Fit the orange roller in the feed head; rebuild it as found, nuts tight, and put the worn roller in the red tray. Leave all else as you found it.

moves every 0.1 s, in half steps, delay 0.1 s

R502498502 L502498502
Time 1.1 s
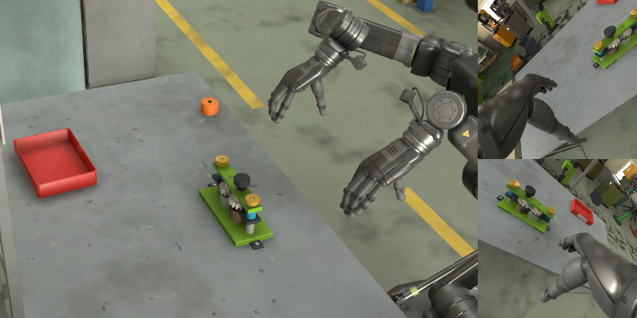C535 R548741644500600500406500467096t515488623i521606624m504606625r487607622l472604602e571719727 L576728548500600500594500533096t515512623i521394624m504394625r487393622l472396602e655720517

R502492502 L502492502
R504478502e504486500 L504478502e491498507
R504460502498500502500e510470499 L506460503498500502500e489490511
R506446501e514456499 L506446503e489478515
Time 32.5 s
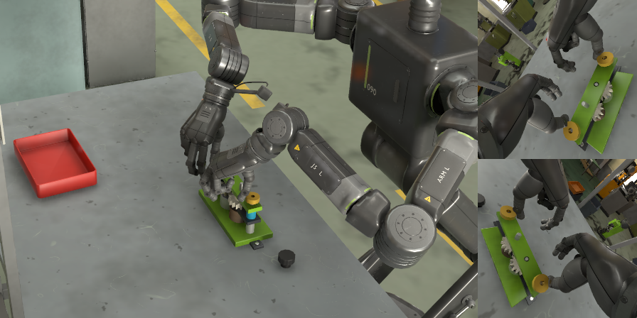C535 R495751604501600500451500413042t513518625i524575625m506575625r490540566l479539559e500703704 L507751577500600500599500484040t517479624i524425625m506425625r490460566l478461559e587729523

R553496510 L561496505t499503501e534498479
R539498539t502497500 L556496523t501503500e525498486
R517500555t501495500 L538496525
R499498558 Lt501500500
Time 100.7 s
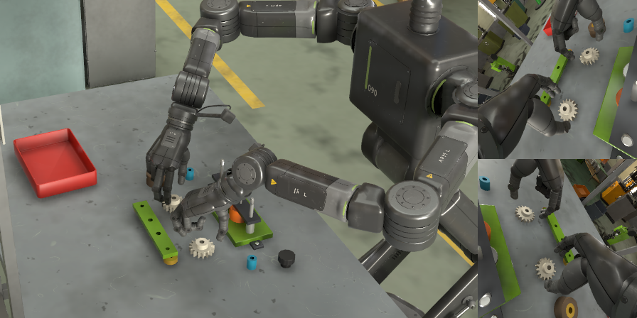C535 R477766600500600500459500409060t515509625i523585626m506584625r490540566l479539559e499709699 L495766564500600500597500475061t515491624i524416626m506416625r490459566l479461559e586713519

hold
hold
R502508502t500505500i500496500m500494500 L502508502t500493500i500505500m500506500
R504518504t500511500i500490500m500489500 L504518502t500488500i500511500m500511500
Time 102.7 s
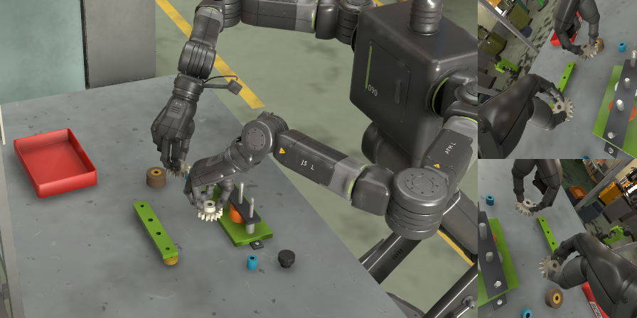C535 R480747605499600500457500410017t515529624i523562625m506560625r490540559l479540554e500699705 L499747569500600500597500477017t516471624i524440625m506438625r491460559l479460553e587704517

R546474590500528498500t502520493i499490496m500491496r500501498 L561474581500470498500t501479493i498510496m500511495
R544486589500526500500t502522492i498489496m499490495r500501498l500501499 L557488577500472500500t501477492i498511496m500513495r500499498l500499499
R536500573502520500500t502525491i498487496m499488495l500501499 L545510558500482500500m500513494l500499499
R527500552502514500500r499501499 L529518538500490500500r500499499
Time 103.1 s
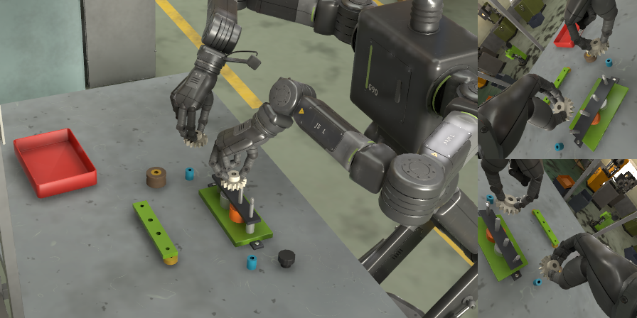C535 R489741622499600500441499419017t515529624i524562625m506560625r490541557l479541552e505696722 L511741584500600500600500496017t516471624i524441625m506438625r490458557l479459552e583699520

R516498525t502524491r499502499 L515516517r500499499
R509498507t502517495i499491497m500492497 Lt501484495i499506498m499509496
Rt502516495
Rm500492496
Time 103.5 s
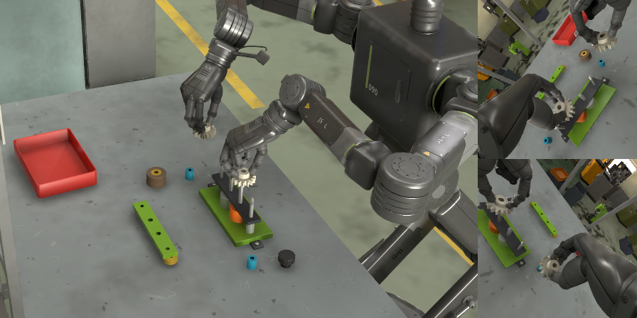C535 R492741629500600500436500423016t515529624i524562626m506560625r490543556l478542551e508697727 L514743589500600500600500501017t515471624i524441625m507438625r490457556l478458551e581701521

Ri498491497
hold
hold
hold
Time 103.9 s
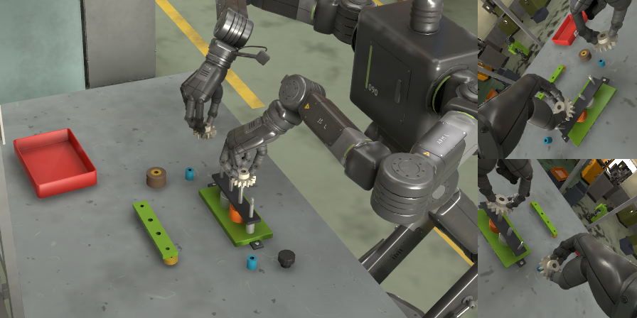C535 R492741629500600500437500423017t516529624i524562625m506559625r490543556l478542551e508697727 L514743589500600500600500501017t516471624i524440625m506438625r490457556l478458551e581701521

hold
L500502500
L500508500
L500516500
L502522500
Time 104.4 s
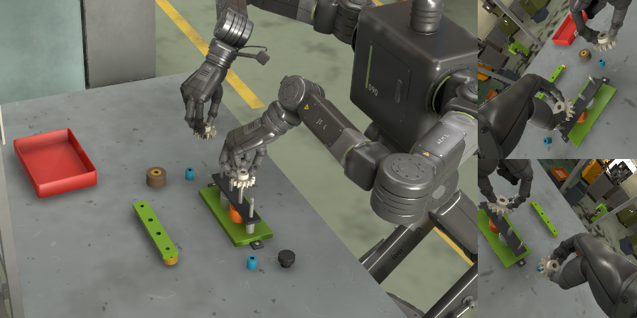C535 R492741629500600500437500423017t516529624i524562625m506559625r490543556l478542551e508697727 L514744589500600500600500501017t516471624i524440625m506438625r490457556l478458551e580701521

L502538500
L502552500
L502554500
L504544500e502522502
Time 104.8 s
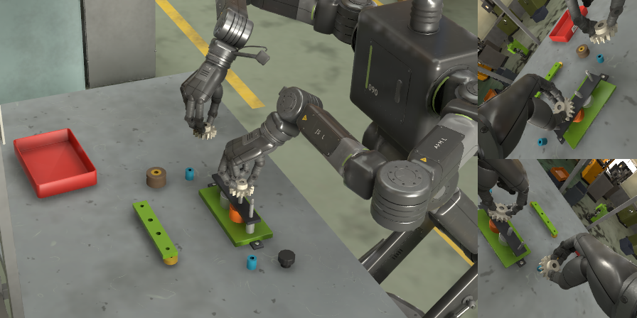C535 R492741629500600500437500423017t516529624i524562625m506559625r490543556l478542551e508697727 L514752589500600500600500501017t516471624i524440625m506438625r490457556l478458551e581706521

L504524500e500508502
hold
Rt500517495m500493497 L502498500
hold
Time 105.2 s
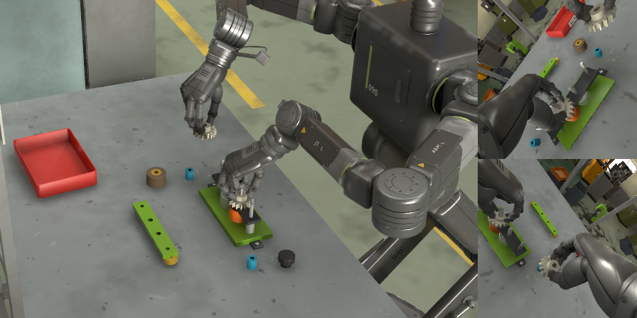C535 R492741629500600500437500423017t516529624i524562625m506559625r490543556l478542551e508697727 L514758589500600500600500501017t516471624i524440625m506438625r490457556l478458551e581709521

hold
Lt500492498i499503499m500505498
L502496500t499500500i500501500m500501500
Lt500501500i500499500m500499500
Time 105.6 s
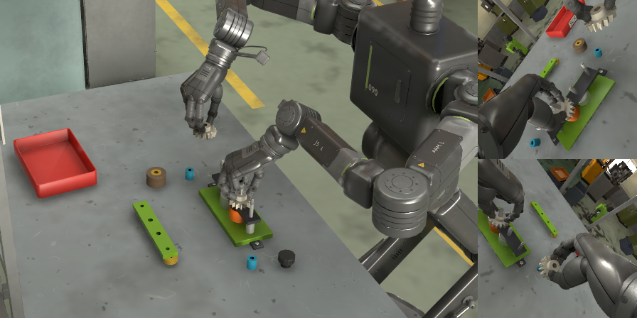C535 R492741629500600500437500423017t515529624i524562625m506560625r490543556l478542551e508697727 L514758589500600500600500501017t515471624i524440625m506438625r490457556l478458551e581709521

Lt500501500i500498500m500498500
L502496500t500501500i500497500m500498500
L502490500t500502500i500497500m500497500
L502470500t500508500i500490500m500491500r500501504l500501503
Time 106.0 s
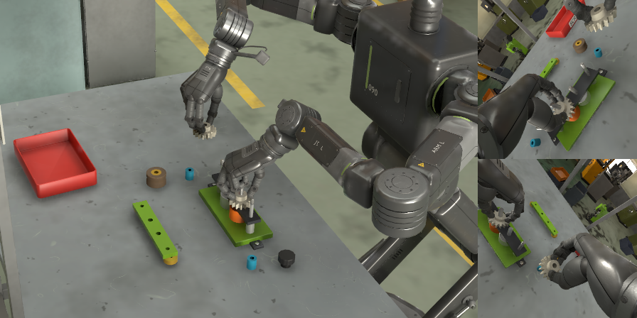C535 R492741629500600500437500423017t515529624i524562625m506560625r490543556l478542551e508697727 L514758589500600500600500501022t515474624i524438625m506436626r490457556l478458551e581709521

R506498496 L504450496t500513500i500485500m500486500
R514498481 L507432483t500512500i500485500m500487500r500502507l501502506
R525498462 L511430463t500507500r500501504l500501504
R537496439 L516450432t500502500r500500504l500500503
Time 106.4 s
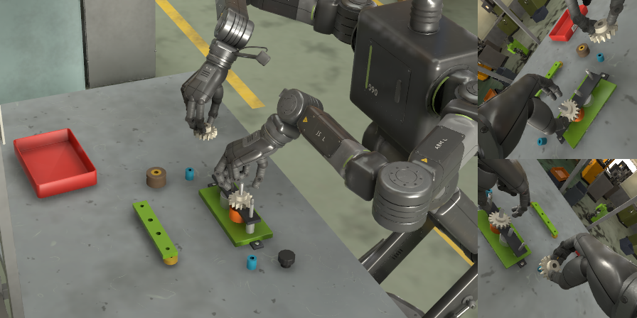C535 R493741628500600500437500423017t515529624i524562625m506560625r490543556l478542551e508697726 L514749588500600500600500501047t515485624i524423625m506423626r490459560l478460554e582704520

R548498422e469490418 L520480408r500500502l500500502e575486458
R553498413e470486404 L523502398r500500502l501501502
R551498415 L523514398r500500502l501500501
R548506424 L522534408r500500502l500500501
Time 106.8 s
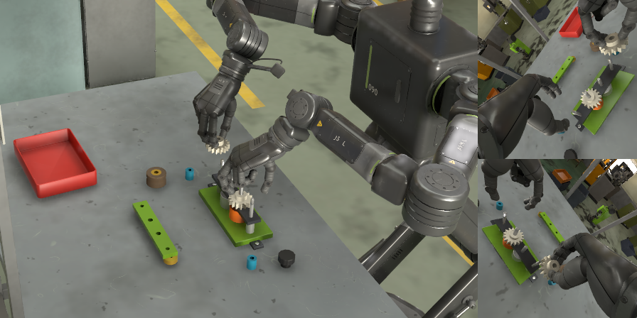C535 R501741614500600501437500423017t515529624i524562625m506560625r490543556l478542551e501695710 L517743571500600500600500501053t515487624i524420625m506420626r490459564l478461558e595701513

R543518434498500500500 L517554422l500500501
R527528460 L513574445
R511532485 L509582467
R502522500t502517495 L505572486
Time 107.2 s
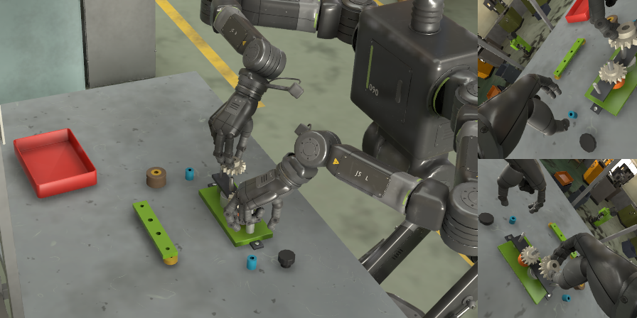C535 R509745600500600500437500423017t515529624i524562625m506560625r490543556l478542551e498697694 L521754555500600500600500501053t515487624i524420625m506420626r490459566l479461560e609706508

R500510504 L502554498
L500528502
hold
hold
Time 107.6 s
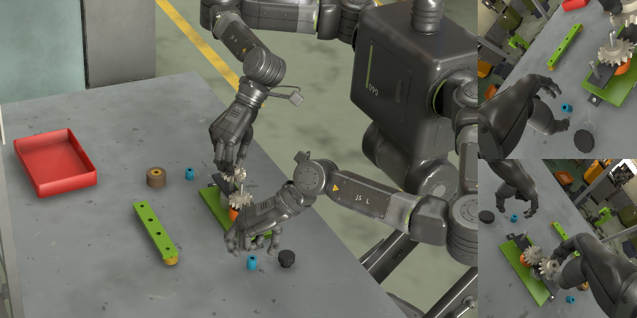C535 R509748599500600500437500423017t515529624i524562625m506560625r490543556l478542551e498699694 L521766552500600500600500501053t515487624i524420625m506420626r490459566l479461560e611711508

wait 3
R500498504 L500496504
hold
R500498504
hold
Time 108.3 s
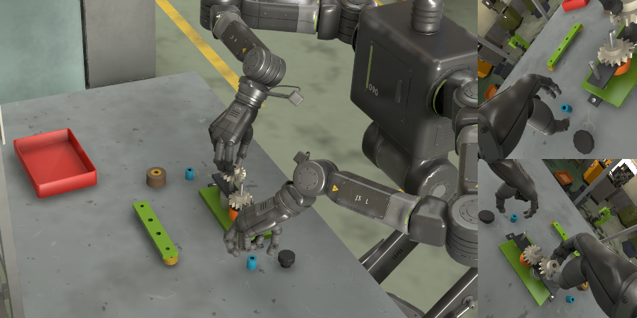C535 R509748600500600500437500423017t515529624i524562625m506560625r490543556l478542551e498699694 L521766553500600500600500501053t515487624i524420625m506420626r490459566l479461560e611711508

hold
hold
R498500502500504500500
R498504500500506500500
R498510500500506500500
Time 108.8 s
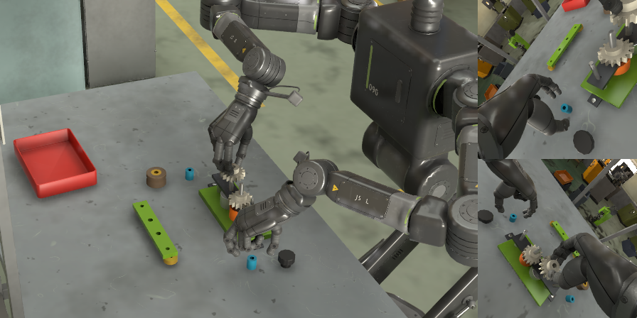C535 R509748600500600500436500423017t515529624i524562625m506560625r490543556l478542551e498699694 L521766553500600500600500501053t515487624i524420625m506420626r490459566l479461560e611711508

R500516502e500502496
R500526502 Le500494498
R502532502
R502534504
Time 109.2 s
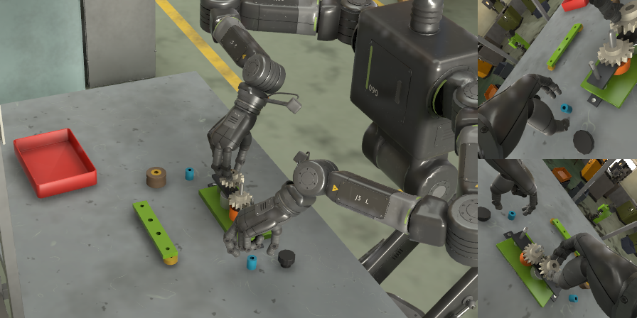C535 R509753600500600500434500425017t515529624i524562625m506560625r490543556l478542551e498700693 L521766553500600500600500501053t515487624i524420625m506420626r490459566l479461560e611711508

R500528504
R500516502
hold
hold
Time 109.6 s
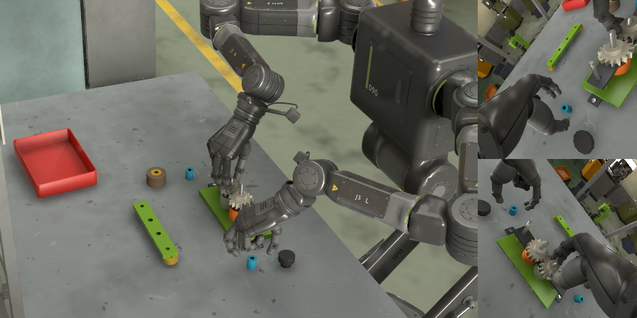C535 R509758600500600500434500425017t515529624i524562625m506560625r490543556l478542551e498704693 L521766553500600500600500501053t515487624i524420625m506420626r490459566l479461560e611710508

L500498502
hold
Rt501509498i499496499m500496498
R502496502t500501500i500500501m500499500
Rt500499500i500501500m500501500
Rt500499500i500502500m500502500
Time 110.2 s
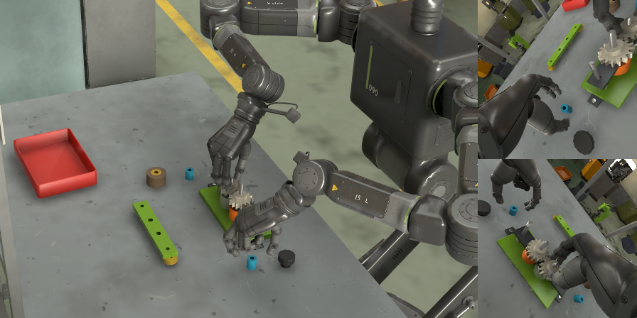C535 R509758600500600500434500425018t516528624i524562626m507560625r490543556l478542551e498704693 L521766553500600500600500501053t515487624i524420625m506420626r490459566l479461560e611711508

Rt500498499i500502499m500502499
R500496502t500498500i500503500m500503500
R500480502t500492500i500509500m500510500r500498504l500499503
R500452502t500488500i500513500m500515500r500499504
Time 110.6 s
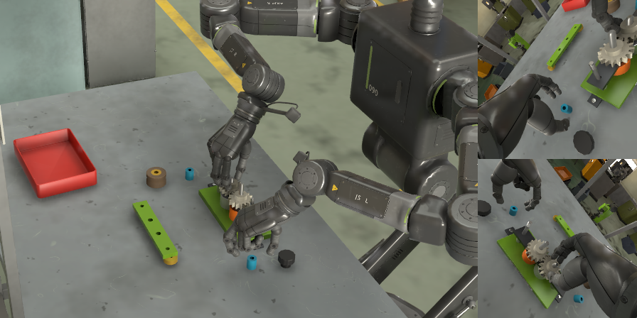C535 R509757600500600500434500425025t515525624i524566626m507564625r490543556l478542551e498703693 L521766553500600500600500501053t515487624i524420625m506420626r490459566l479461560e611711508

R489434517t500488500i500513500m500515500r500498507l501498506
R467432541500498500500t500493500r500500504
R447452567r500501503l500500503e511472587
R431476584500498500500r500500502l500500502e521484601
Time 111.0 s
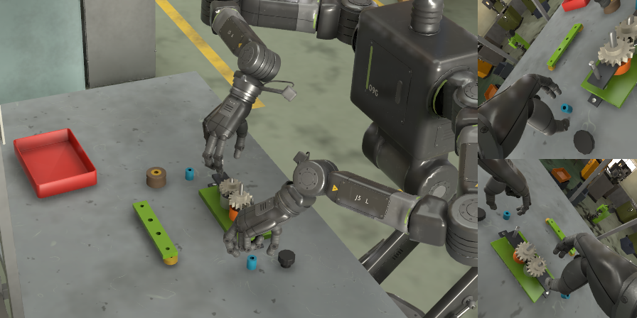C535 R506747603500600500434500425051t515513624i524579626m507580625r490541562l479539557e499698698 L521766553500600500600500501053t515487624i524420625m506420626r490459566l479461560e611710508

R425504589500496500500
R427530587
R442558571500498498500r500499501l501500501
R458582552
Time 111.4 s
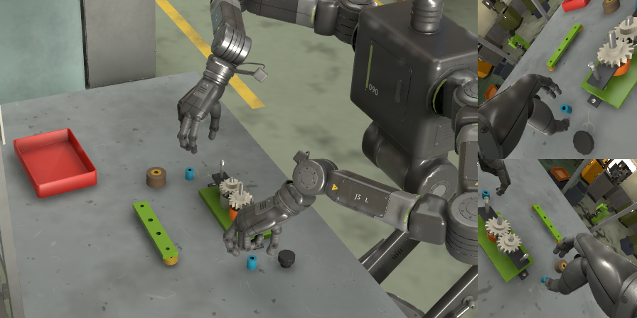C535 R490748622500600500436500423053t515512624i524580626m507581625r490541564l478539559e504698718 L521766553500600500600500501053t515487624i524420625m506420626r490459566l479461560e611710508

R476586530r500500501
R489576515r500500501
R498548504
hold
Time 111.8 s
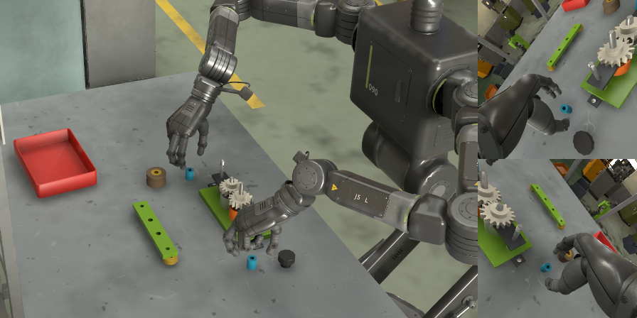C535 R485765628501600500436501423053t515512624i524580626m507581625r490540566l479539559e507706725 L521766553500600500600500501053t515487624i524420625m506420626r490459566l479461560e611710508

hold
hold
R502498502
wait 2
R502498500
L504500500
hold
